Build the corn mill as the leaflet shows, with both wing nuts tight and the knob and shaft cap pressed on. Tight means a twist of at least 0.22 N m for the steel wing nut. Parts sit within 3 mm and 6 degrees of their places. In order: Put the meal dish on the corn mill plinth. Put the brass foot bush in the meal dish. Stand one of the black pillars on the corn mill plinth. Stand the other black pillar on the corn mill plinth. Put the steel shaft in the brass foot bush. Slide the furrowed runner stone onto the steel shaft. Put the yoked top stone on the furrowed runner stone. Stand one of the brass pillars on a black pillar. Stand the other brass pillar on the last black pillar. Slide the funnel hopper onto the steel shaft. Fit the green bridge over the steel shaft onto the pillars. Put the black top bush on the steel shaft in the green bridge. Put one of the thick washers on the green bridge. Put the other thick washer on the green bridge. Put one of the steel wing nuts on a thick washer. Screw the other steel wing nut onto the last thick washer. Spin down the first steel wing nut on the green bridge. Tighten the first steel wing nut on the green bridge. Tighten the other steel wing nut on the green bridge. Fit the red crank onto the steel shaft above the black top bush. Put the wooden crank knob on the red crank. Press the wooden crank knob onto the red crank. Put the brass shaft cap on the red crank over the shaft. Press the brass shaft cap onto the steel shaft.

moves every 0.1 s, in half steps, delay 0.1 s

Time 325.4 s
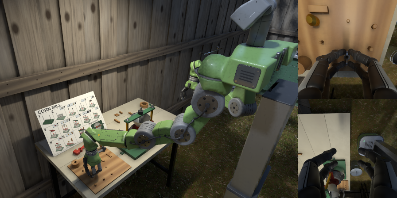C528 R586670584491599490575500434053t518465646i518535646m482535646r482465646e616624519 L439727456500600500575500434003t519508647i518490647m482488646r482508647e509639432

Lt500500499i500500499m500504500r500499499
Lt500490495i500515493m500513494r500485493
Lt500480488i500529483m500527484r500471482
Lt500472483i500538474m500536475r500461472
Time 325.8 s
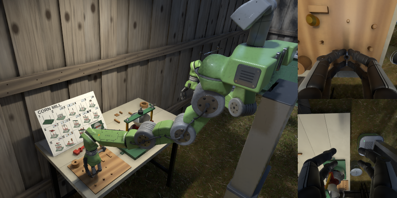C528 R586670584491599490575500434053t518465646i518535646m482535646r482465646e616624519 L439727456500600500575500434000t519507646i518491646m482491646r482506647e509639432

Lm500535476
Li500536475m500534477r500463473
Lr500464474
Lt499475484
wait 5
L502496498
L502484498
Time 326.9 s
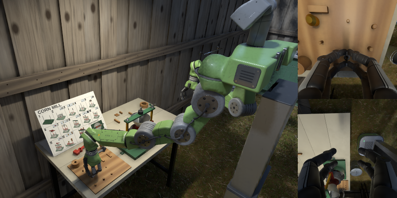C528 R586670584491599490575500434053t518465646i518535646m482535646r482465646e616624519 L439727456500600500575500434000t518505646i518492646m482492646r482505646e509639432

L502472500
L502470500
L502474498
L504486498
